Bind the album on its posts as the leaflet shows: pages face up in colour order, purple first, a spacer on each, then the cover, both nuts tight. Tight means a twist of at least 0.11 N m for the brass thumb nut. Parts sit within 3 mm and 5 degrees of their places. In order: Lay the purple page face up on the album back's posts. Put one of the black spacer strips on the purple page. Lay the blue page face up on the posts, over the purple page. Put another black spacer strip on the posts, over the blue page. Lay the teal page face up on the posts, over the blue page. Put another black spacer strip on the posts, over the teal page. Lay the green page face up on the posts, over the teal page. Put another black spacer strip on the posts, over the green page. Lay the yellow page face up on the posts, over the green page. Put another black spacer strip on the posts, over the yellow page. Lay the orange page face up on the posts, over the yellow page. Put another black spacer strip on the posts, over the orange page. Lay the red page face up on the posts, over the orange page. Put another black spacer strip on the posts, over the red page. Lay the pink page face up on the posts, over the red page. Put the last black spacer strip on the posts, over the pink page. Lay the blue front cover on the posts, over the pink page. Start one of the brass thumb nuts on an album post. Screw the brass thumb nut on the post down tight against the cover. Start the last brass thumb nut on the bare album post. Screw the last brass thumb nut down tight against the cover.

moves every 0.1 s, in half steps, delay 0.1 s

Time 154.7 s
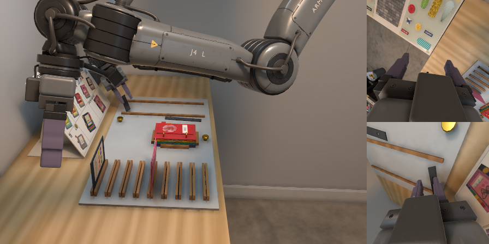C529 R448659581541590514414543472029e466537576 L452585367490593464470531590094e542555404

R488512538486500538500
R482516538483500547500
R484518533484502545500
R488518526486502538500
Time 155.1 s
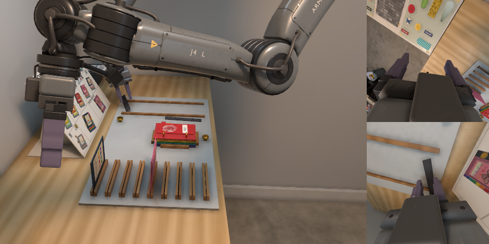C529 R446662588518598506407519469029e472530594 L452585367489593464470531590094e542555404

R491520514491500522500
R496520505
R497514497
R496506499
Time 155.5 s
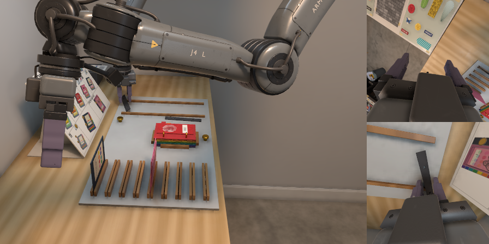C529 R444666592500600500405500469029e477529601 L452585367490593464470531590094e542555404

R492502500
R487498496
R489494495
R492488498
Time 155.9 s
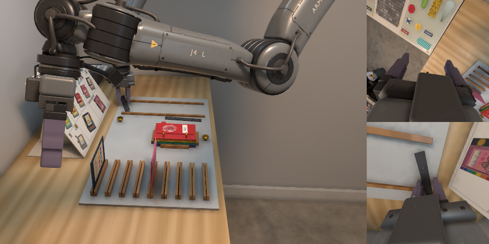C529 R442666591500600500405500469029e476530600 L452585367490593464470531590094e542555404

R498476501
R501466502
R503468503
R502476499
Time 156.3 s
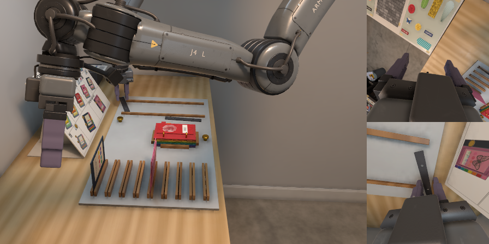C529 R442661591500600500405500469029e477525604 L452585367489593464470531590094e542555404

R501486498
hold
hold
hold
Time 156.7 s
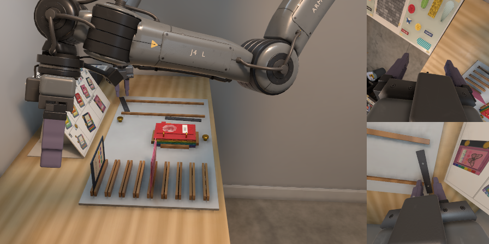C529 R442658591500600500405500469029e477523605 L452585367490593464470531590094e542555404

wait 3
R505514497
R510530495
R512542493500498500500
R506546495
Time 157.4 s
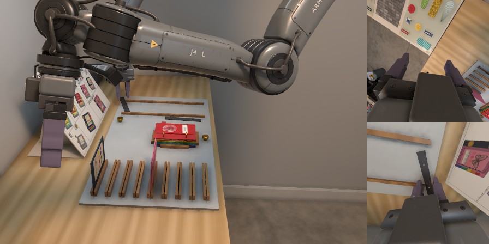C529 R443661591500600500405500469029e477526603 L452585367490593464470531590094e542555404

R502536499
R501520498
R499508502
hold
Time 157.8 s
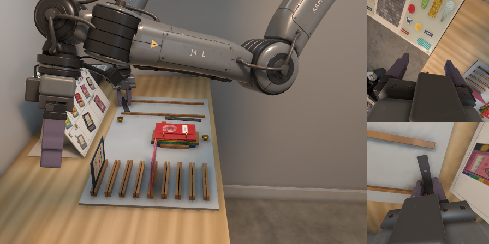C529 R444669590500600500405500468029e477532598 L452585367490593464470531590094e542555404

hold
R502500501502500501471
hold
R500500500500500500500
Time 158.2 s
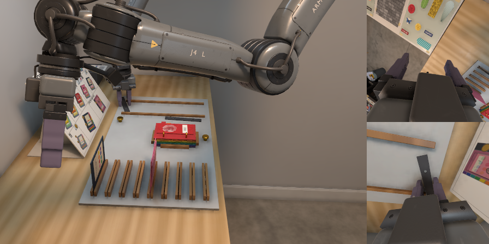C529 R444669590500600500405500468029e477532598 L452585367490593464470531590094e542555404

hold
hold
hold
R502492499
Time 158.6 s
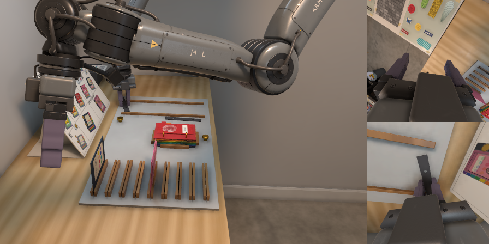C529 R444669590500600500405500468021e477532598 L452585367490593464470531590094e542555404

R504478495500502500500
R514458483500512500500
R528440463500526500500
R541438441500540500500e506452535
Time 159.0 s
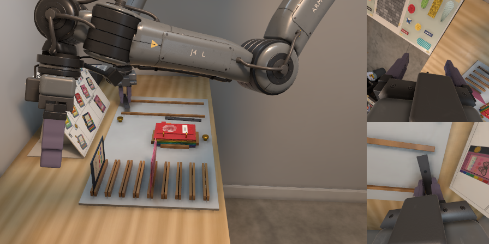C529 R447660586499600500403500478021e478525605 L452585367489593464470531590094e542555404

R555448423498554499500e504470522
R565462409499566498500
R569476404501572498500
R570488400500572500500
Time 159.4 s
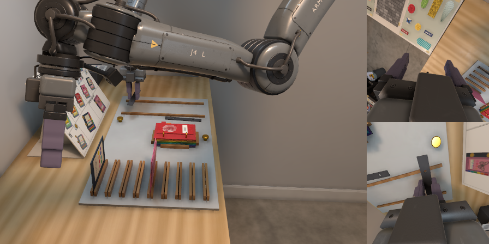C529 R460651567500600501403500525021e480522608 L452585367490593464470531590094e542555404

R573496399498574499500
R572498401498574499500
R570500402500574500500e498550464
R570500400500574500500
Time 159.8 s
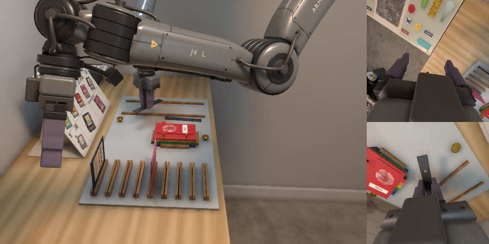C529 R476651545500600500431500572021e480531603 L452585367490593464470531590094e542556404

R571500398500574500500
R572502403501572498500
R569506404501568498500
R562510412500558500500
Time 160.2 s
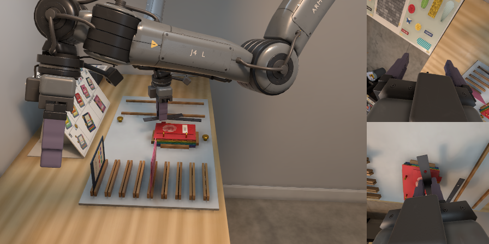C529 R491651523500600500478500598021e484546591 L452585367490593464470531590094e542556404

R551516430500542500500e522550448
R533516454500526500500
R514512475500514500500
R507508492
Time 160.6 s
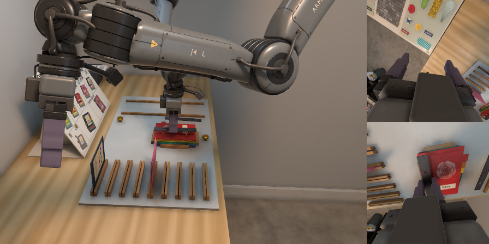C529 R499654512500600500501500600021e488554583 L452585367490593464470531590094e542555404

hold
hold
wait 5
R498500501
hold
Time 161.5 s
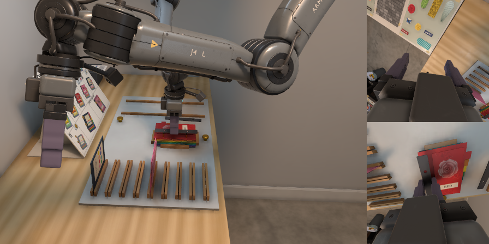C529 R499655512500600500501500600021e488554582 L452585367490593464470531590094e542555404

R496500501499500502500
R496504501
R498512501
R498520499
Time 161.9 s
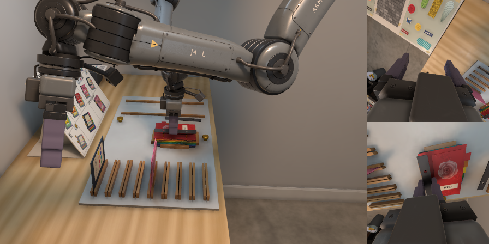C529 R499656512500600500501500600021e488554583 L452585367490593464470531590094e542555404

R500520500
R502516501
hold
hold
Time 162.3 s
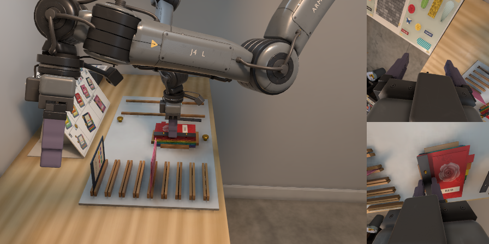C529 R498658512500600500501500600021e488555582 L452585368489593464470531590094e542555404

hold
R502504501
R502496501
R504488501
R504480501
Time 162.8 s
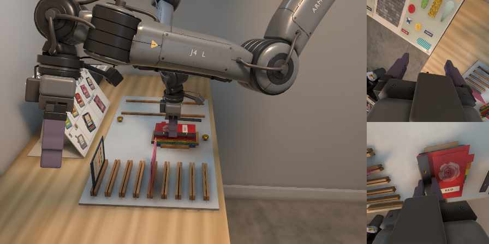C529 R499657512500600500501500600021e488555582 L452585367490593464470531590094e542555404

R502484499
R505492497
hold
hold
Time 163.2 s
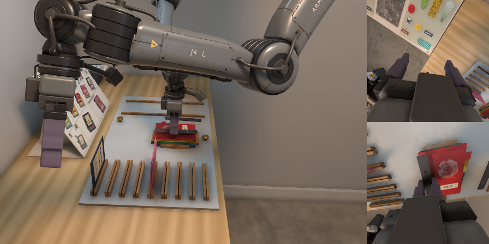C529 R500655512500600500501500600021e488554583 L452585367490593464470531590094e542555404

hold
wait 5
R498500499501500498500
hold
R498500501
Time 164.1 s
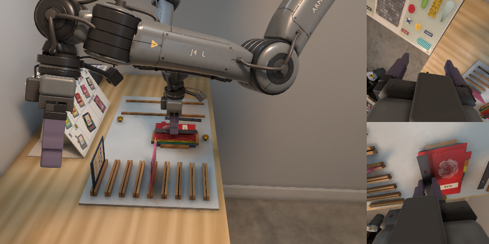C529 R499655512500600500501500600021e488554583 L452585367490593464470531590094e542555404

R499502502498500499500
hold
R502500501
hold
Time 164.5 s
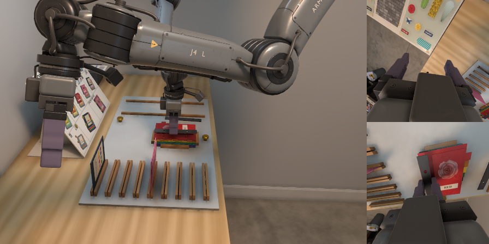C529 R499655512501600499501501600021e488554583 L452585367490593464470531590094e542555404

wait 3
R498500499
R498502501502500501500
R498506501
R498510499
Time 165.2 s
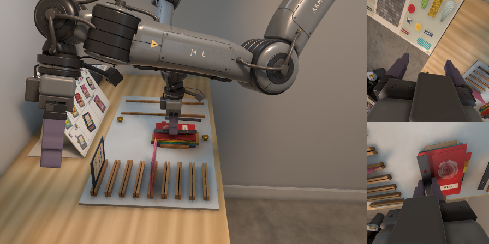C529 R499655512500600500501500600021e488554583 L452585367490593464470531590094e542555404

R500514500
R500516500
R499514502499500502500
R500510500e495498496
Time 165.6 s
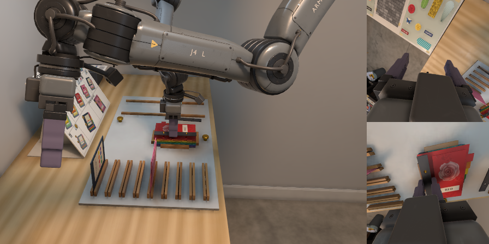C529 R499658512501600500501500600021e489555582 L452585367490593464470531590094e542555404

hold
hold
hold
hold
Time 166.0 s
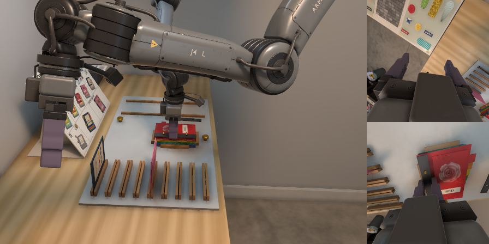C529 R499659512500600500501500600021e488555582 L452585367490593464470531590094e542555404

hold
hold
hold
R500500500500500500510
R500500500500500500508
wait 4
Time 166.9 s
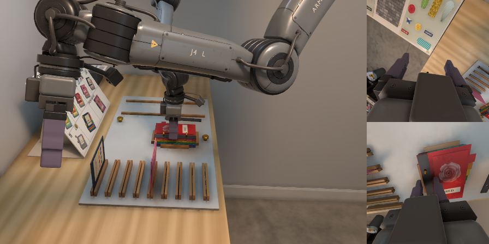C529 R499659512500600500501500600029e488555582 L452585367490593464470531590094e542555404

R498496499
R498482499500498500500
R498462499500494500500
R496436493497482503500
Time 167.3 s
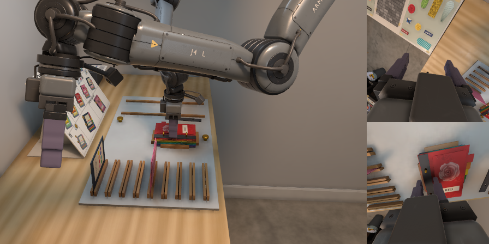C529 R499655512500600500499500600029e487554583 L452585367490593464470531590094e542555404

R495418484494468506500
R490420472491454508500
R486432462491444510500e466480489
R483452453491440510500e464482481
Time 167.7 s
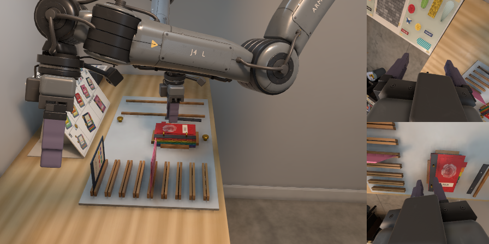C529 R497640507495600494472505596029e484550585 L452585367490593464470531590094e542555404

R482470449490438512500e470486480
R485484445488436511500e475488480
R486492443488436511500e475488478
R485496441488438511500e476488476
